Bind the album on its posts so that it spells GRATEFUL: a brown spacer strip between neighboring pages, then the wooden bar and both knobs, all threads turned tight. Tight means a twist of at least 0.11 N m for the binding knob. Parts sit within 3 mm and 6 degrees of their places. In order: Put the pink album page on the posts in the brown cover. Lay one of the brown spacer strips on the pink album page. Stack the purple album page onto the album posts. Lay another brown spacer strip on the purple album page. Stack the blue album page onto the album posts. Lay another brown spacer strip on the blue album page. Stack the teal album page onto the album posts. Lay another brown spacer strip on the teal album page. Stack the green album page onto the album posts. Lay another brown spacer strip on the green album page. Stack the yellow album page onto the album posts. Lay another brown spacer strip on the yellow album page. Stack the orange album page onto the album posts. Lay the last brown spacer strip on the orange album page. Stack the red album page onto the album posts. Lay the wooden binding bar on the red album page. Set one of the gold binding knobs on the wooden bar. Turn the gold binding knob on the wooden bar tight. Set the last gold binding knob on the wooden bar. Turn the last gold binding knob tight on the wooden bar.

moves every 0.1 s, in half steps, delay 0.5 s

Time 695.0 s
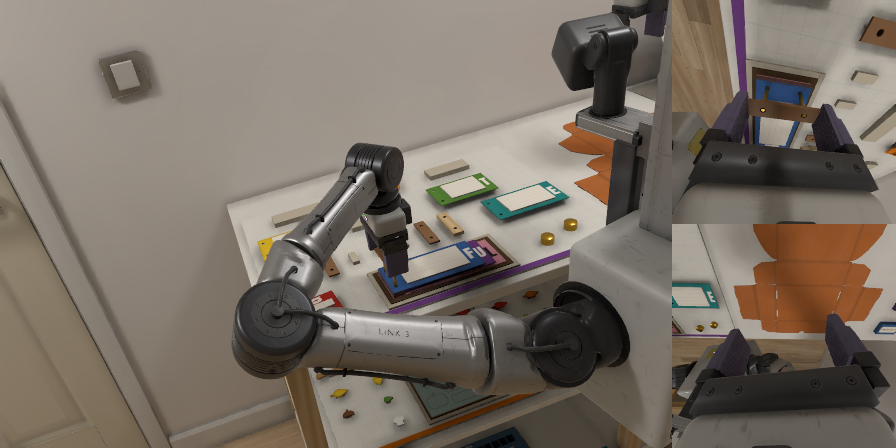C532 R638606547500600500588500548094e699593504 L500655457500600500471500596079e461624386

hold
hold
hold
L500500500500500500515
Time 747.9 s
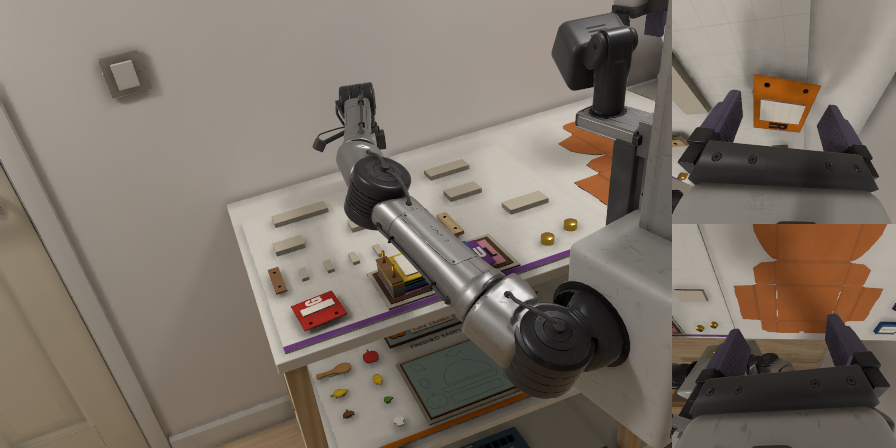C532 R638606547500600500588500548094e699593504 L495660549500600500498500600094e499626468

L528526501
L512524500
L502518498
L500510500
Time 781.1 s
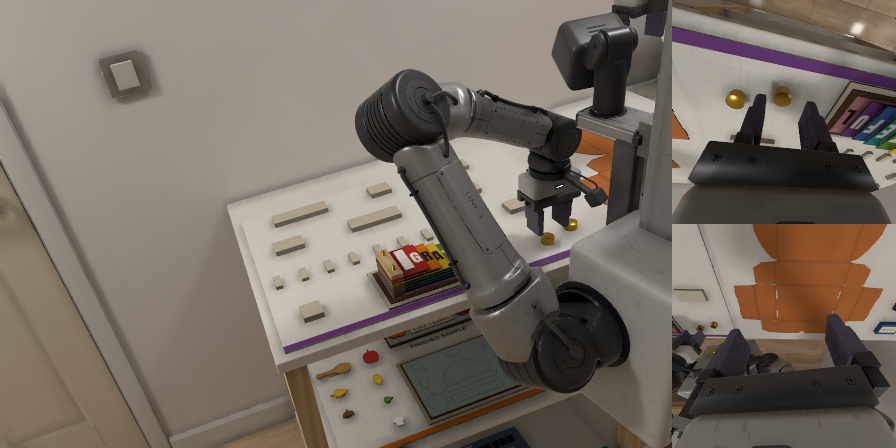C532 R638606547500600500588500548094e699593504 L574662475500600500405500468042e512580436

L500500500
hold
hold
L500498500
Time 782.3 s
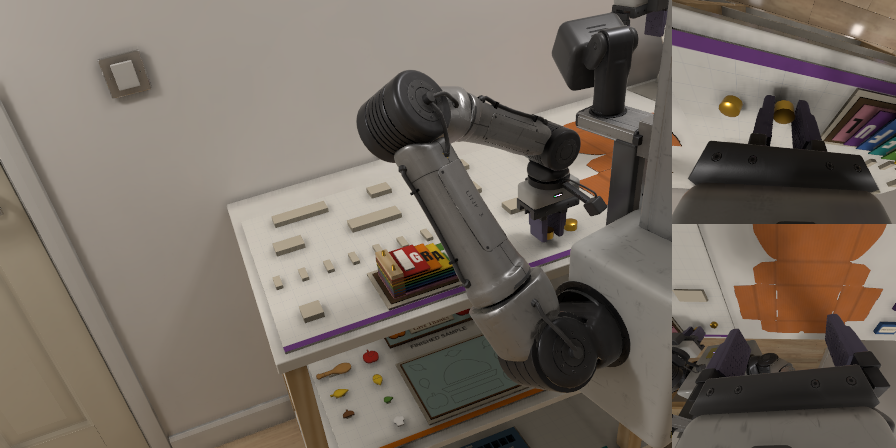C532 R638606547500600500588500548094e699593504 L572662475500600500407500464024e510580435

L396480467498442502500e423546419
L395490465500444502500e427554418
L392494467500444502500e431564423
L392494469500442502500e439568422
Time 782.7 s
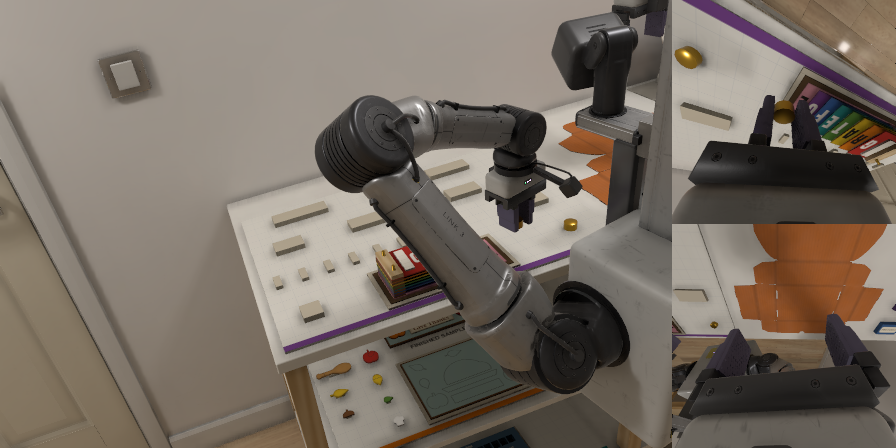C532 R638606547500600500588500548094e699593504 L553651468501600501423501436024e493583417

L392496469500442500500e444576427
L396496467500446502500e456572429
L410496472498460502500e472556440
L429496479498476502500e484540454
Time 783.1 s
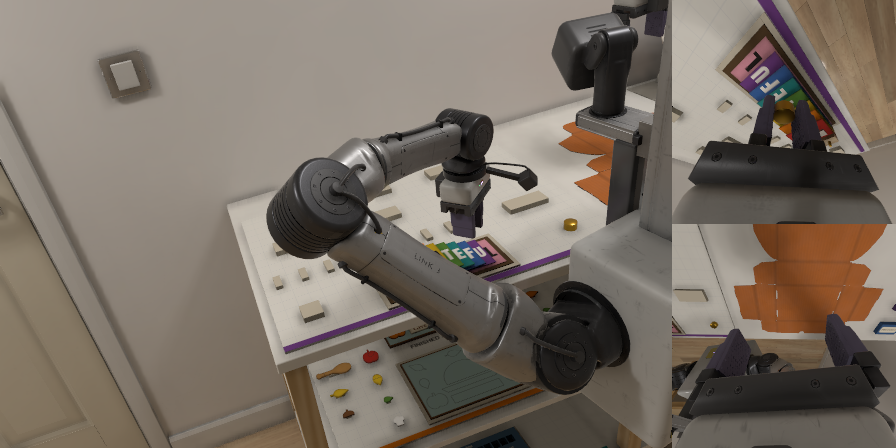C532 R638606547500600500588500548094e699593504 L530647460500600500456500410024e477595398

L453498488500490502500
L475498493
L488502498
L496506499
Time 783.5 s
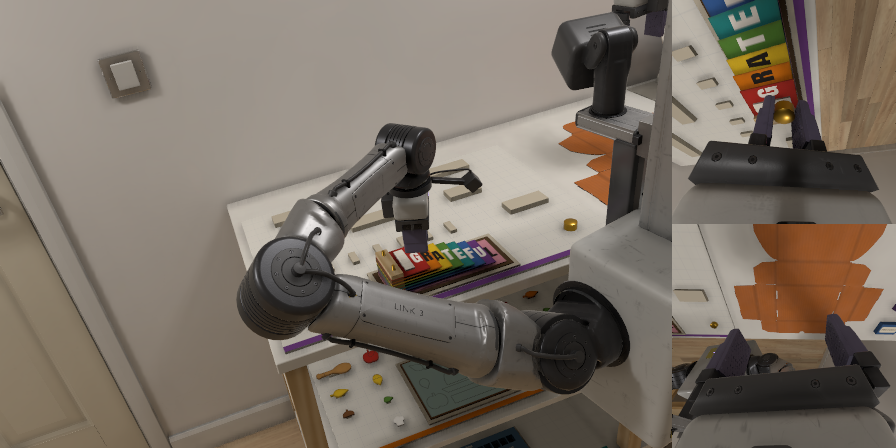C532 R638606547500600500588500548094e699593504 L508646453501600500493500400024e467610383

L500506500
L500504500
hold
L500502502
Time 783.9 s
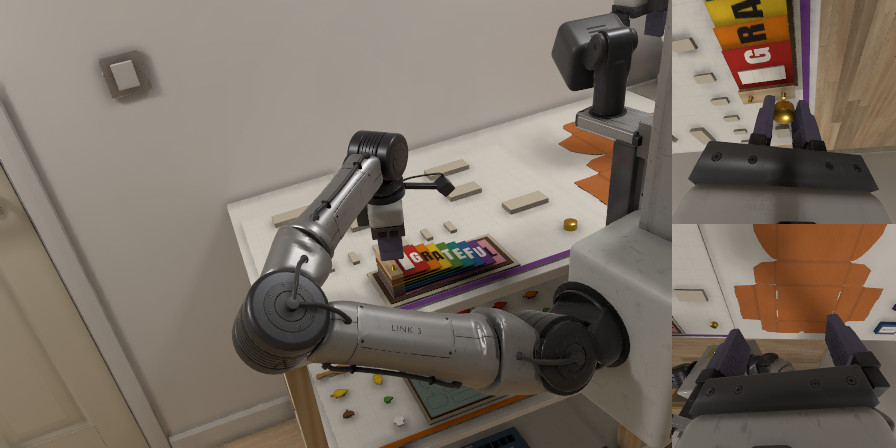C532 R638606547500600500588500548094e699593504 L501646451500600500497500400024e466615379

hold
L500500500
hold
hold
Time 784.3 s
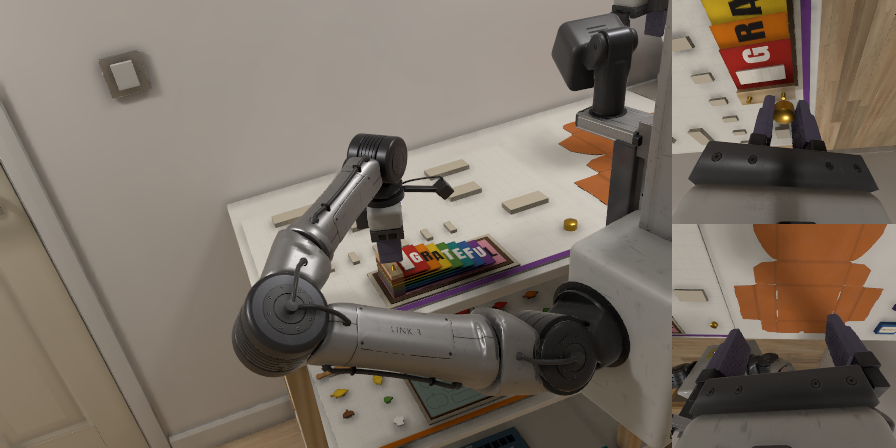C532 R638606547500600500588500548094e699593504 L501647451500600500497500400024e466615378

L500514500
L500526500
L500524500
L500516500
L500510500
L500510500
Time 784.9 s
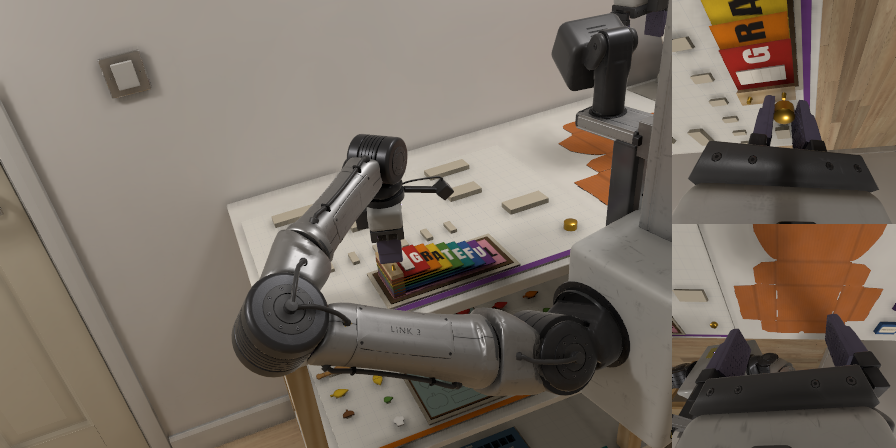C532 R638606547500600500588500548094e699593504 L501648451500600500497500400024e466616379

hold
hold
L500502500500528500500
L498502500500560500500e496506501
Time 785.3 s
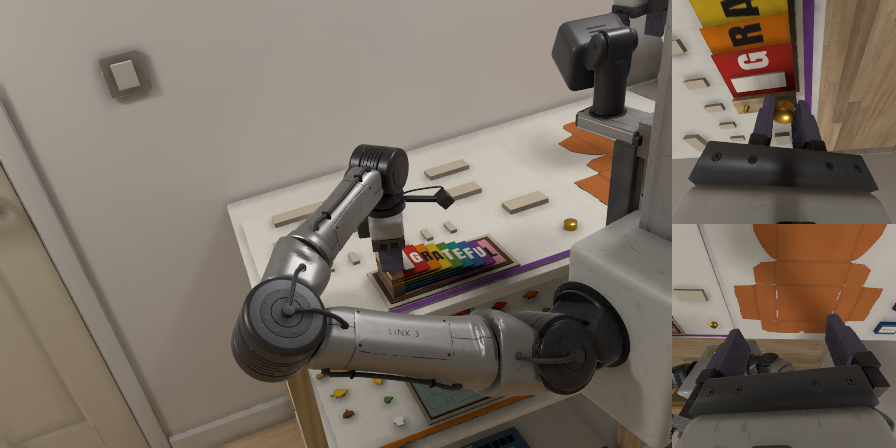C532 R638606547500600500588500548094e699593504 L501652451500600500497500400024e465617379

L500502500500586500500
L500502500500604500500
L500502502500610500500e495512505
L500502502500610500500
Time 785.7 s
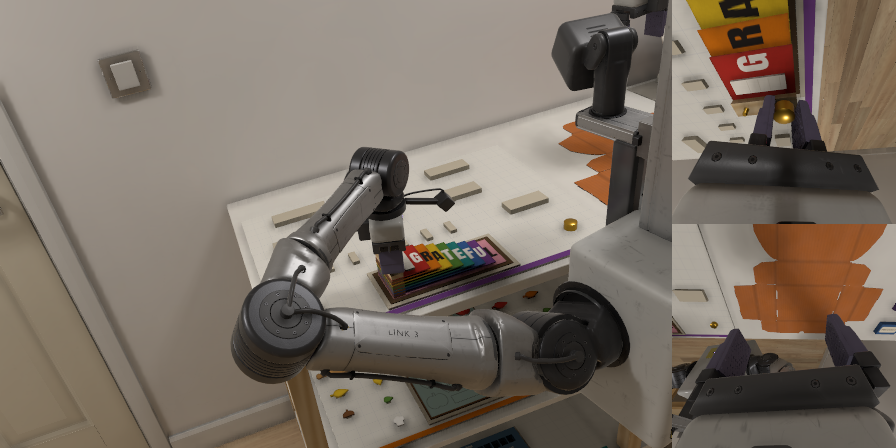C532 R638606547500600500588500548094e699593504 L501653451500600500489500401024e464618379

L500502502500610500500
L500500502500610500500e495510505
L500502502500612500500
L500502500500612500500
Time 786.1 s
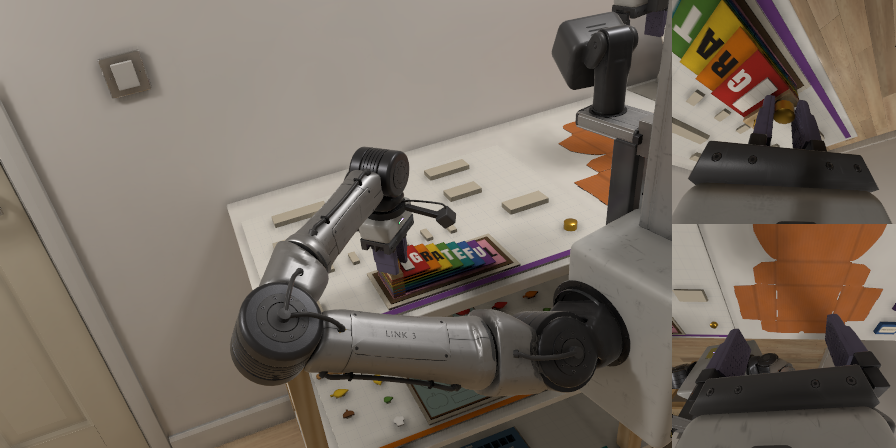C532 R638606547500600500588500548094e699593504 L501653451500600500433500426024e463620380

L502502500500610500500e495510505
L502502500500610500500
L502502500500610500500
L502502500500610500500e497510506
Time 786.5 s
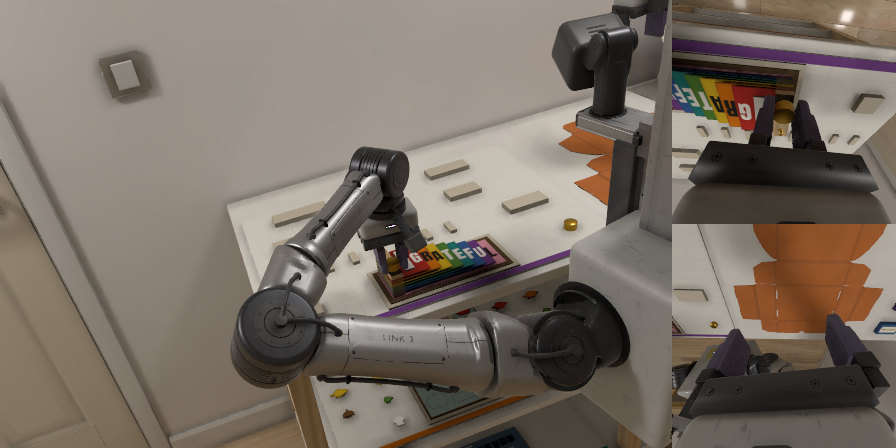C532 R638606547500600500588500548094e699593504 L501653451500600500400500500024e462623381

L502502500500610500500
L502502500500610500500
L502502500500610500500e497508504
L502502498500610500500
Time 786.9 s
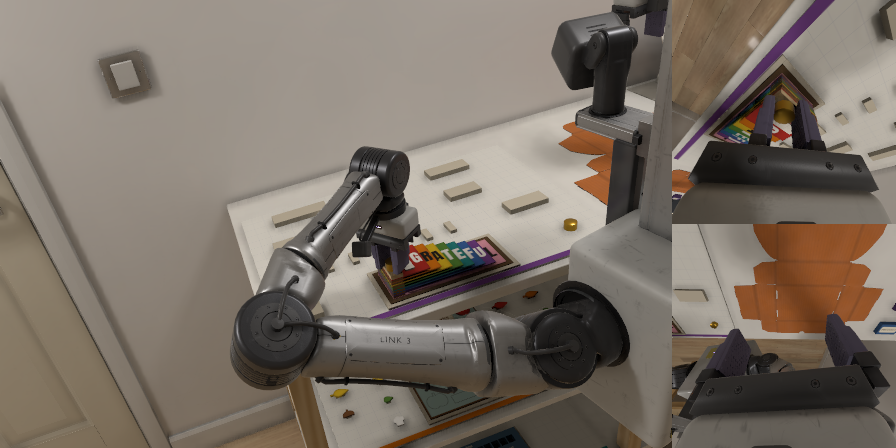C532 R638606547500600500588500548094e699593504 L501653451500600500433500574024e461625383

L502502498500610500500
L502502498500610500500e497510506
L502502498500610500500
L502502498498608500510
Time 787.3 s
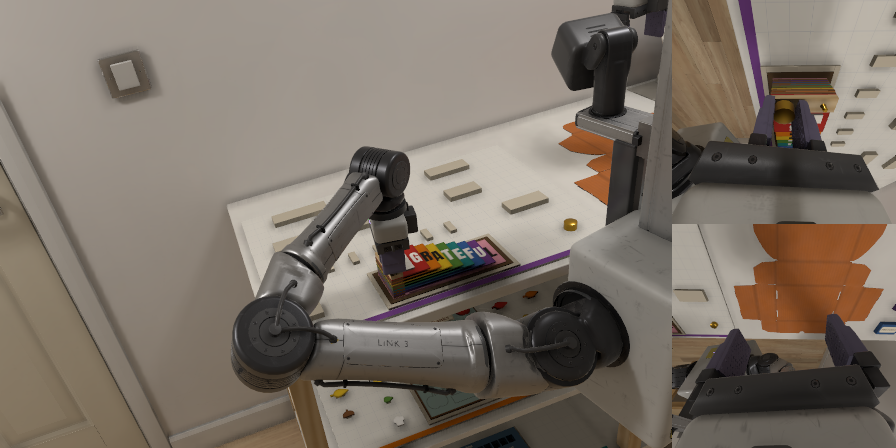C532 R638606547500600500588500548094e699593504 L501653451500600500510500599024e460628384

L502502498498594500507e497506504
L500502498500568500500
L500500500500512500500
L500500500500456500500
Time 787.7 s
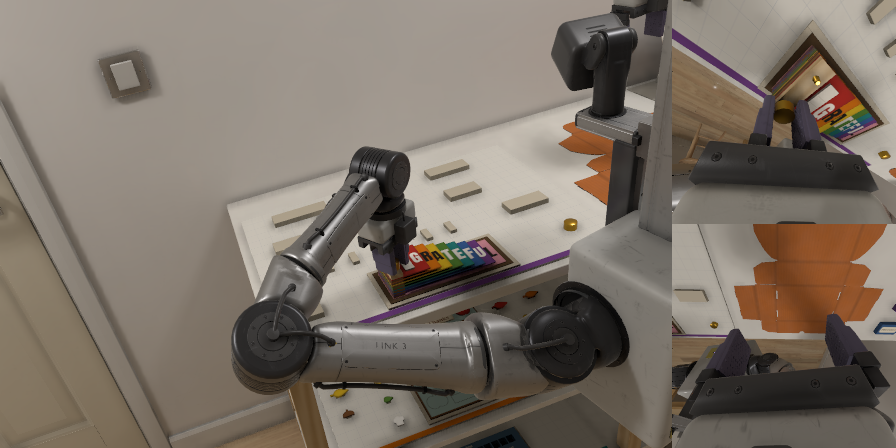C532 R638606547500600500588500548094e699593504 L501653451500600500581500559024e459630385

L500500502500418500500
L500500500500398500500e503488492
L500498500500390500500
L500500500500390500500
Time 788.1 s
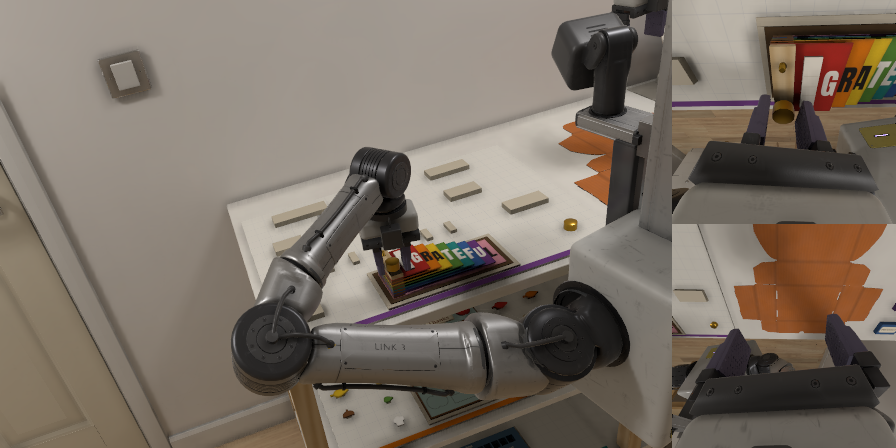C532 R638606547500600500588500548094e699593504 L502654451500600500600500508031e459631385

L500500500500390500500e504488491
L500500500500390500500
L500500500500390500500
L500500500500390500500
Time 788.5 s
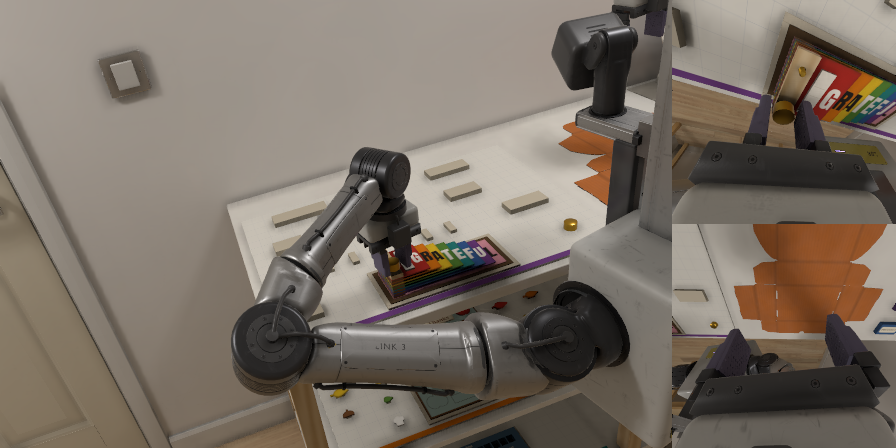C532 R638606547500600500588500548094e699593504 L502653451500600500577500563031e460629384

L500500502500390500500e505486493
L500500502500390500500
L500498500500390500500
L500500500500390500500e505488495
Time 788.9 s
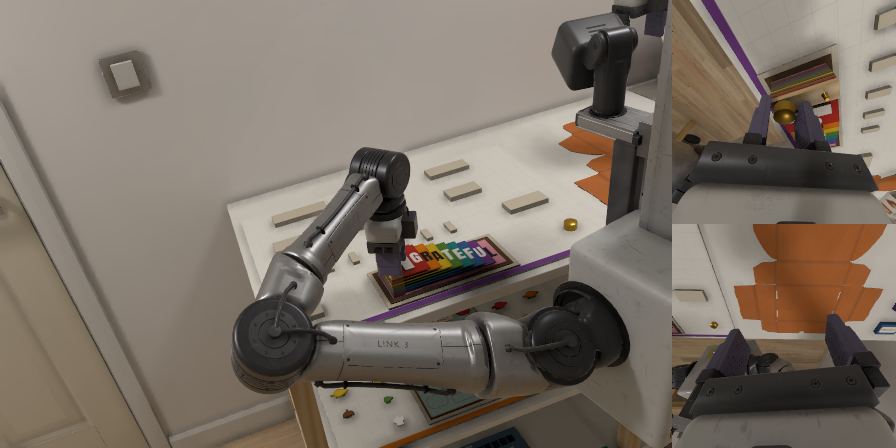C532 R638606547500600500588500548094e699593504 L502654451500600500505500600031e460627383

L500500500500390500500
L500500500500390500500
L500500500500392500500e505486493
L500500500500392500500
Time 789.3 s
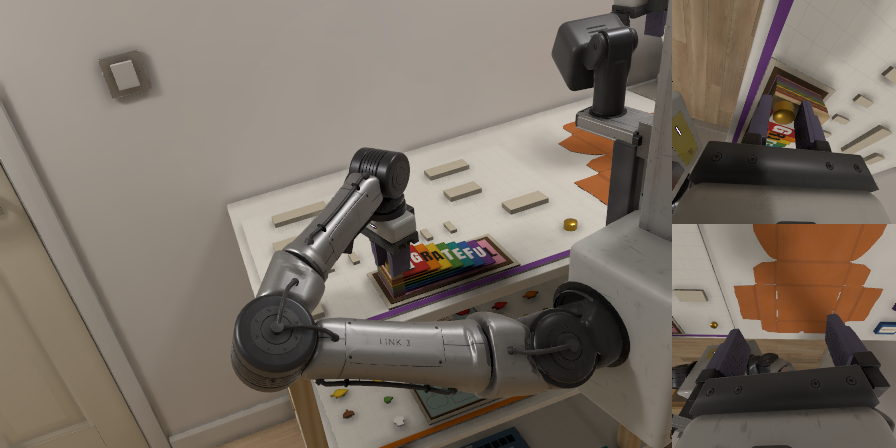C532 R638606547500600500588500548094e699593504 L501654451500600500429500570031e461625382

L500500500500390500500
L500500500500390500500e505488493
L500500500500390500500
L500500500500392500488
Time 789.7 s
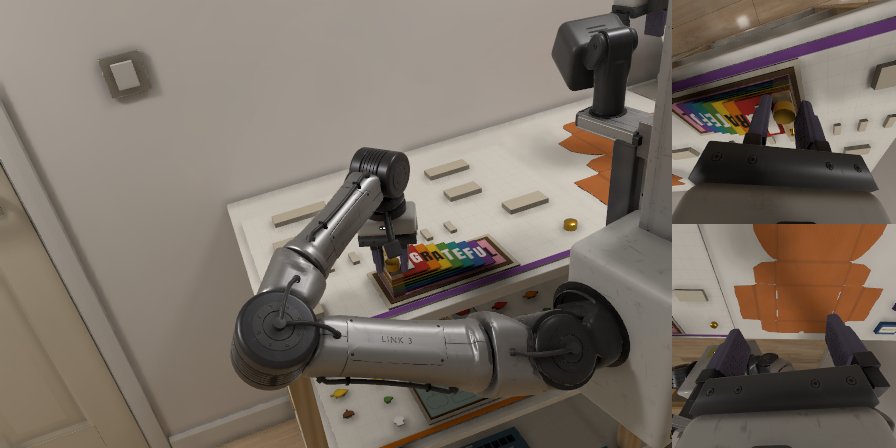C532 R638606547500600500588500548094e699593504 L501654451500600500400500494031e462622381

L500500500500408500500e507484493
L500498500500428500500
L500500498500458500500
hold
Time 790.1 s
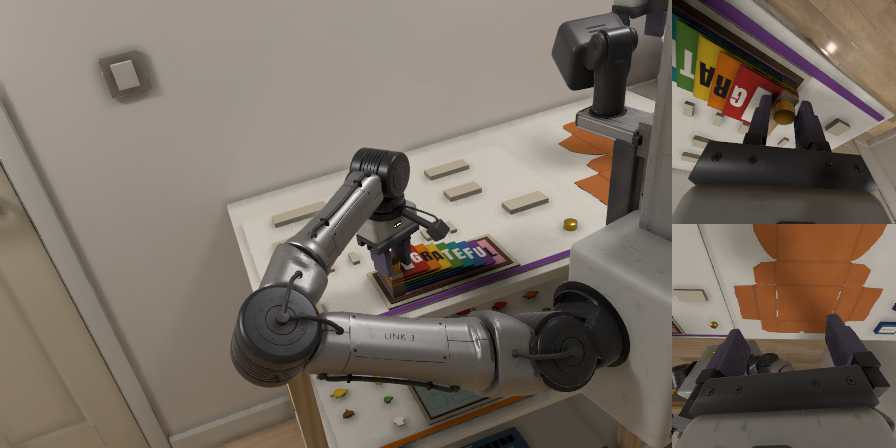C532 R638606547500600500588500548094e699593504 L501653451500600500437500422031e464620380

hold
L500500500500500500493
hold
L500500500500500500504
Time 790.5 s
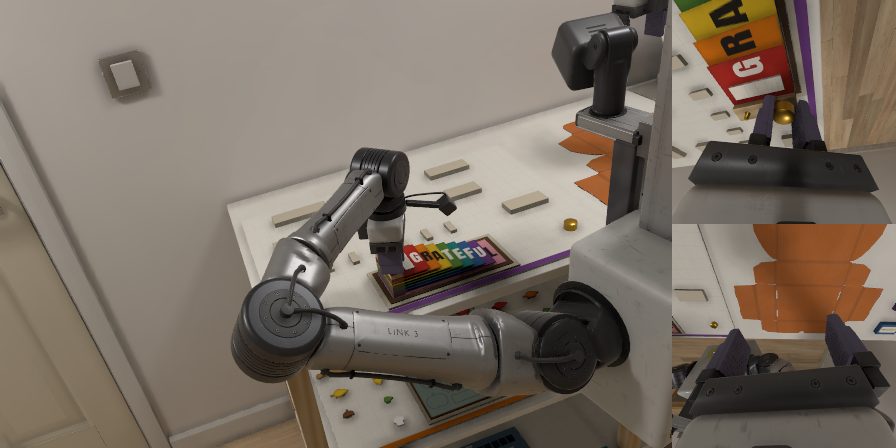C532 R638606547500600500588500548094e699593504 L501653451500600500495500400024e465617379

hold
hold
L500500500500530500500
L500500500500562500500
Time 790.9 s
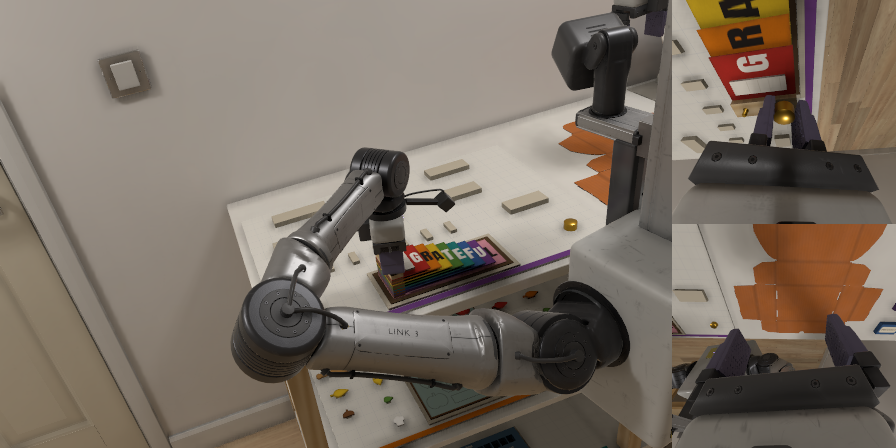C532 R638606547500600500588500548094e699593504 L501653451500600500498500400024e465617379

L500500500500586500500
L500500500500602500500e495510503
L500500500500608500500
L500500500500610500500
L500500500500610500500e495512505
L500500500500610500500
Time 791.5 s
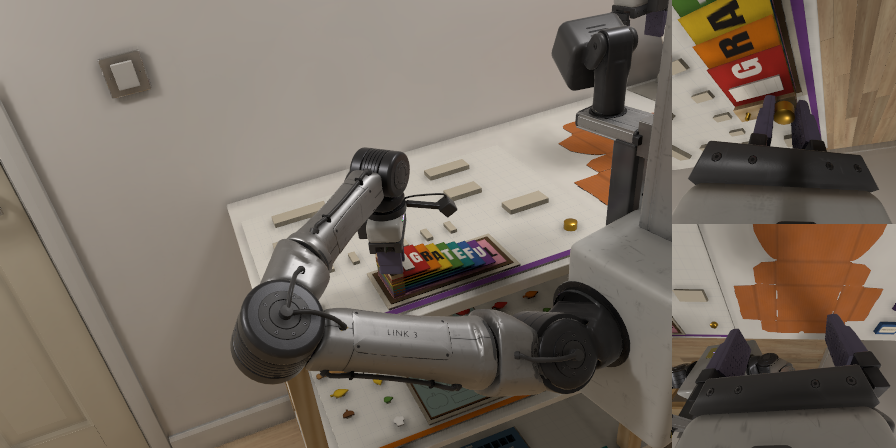C532 R638606547500600500588500548094e699593504 L501653451500600500467500405024e464619380

L500500500500610500500
L500500500500610500500e495508503
L500500500500610500500
L500500500500610500500
